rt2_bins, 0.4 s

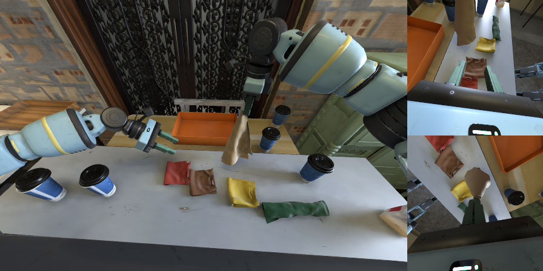R 558 -123 360, 0 1 -100, 95 -31 -1, 2. L 493 139 234, 3 -80 -60, -100 -2 -2, 45. Base. Head 3 45. Camera 161 4 630, 71 4 -71, 5 -100 0

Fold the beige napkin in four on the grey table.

0 120 162 157 128 128 183 244 134 119 132 77 130 130 151 128 128 128 128 128
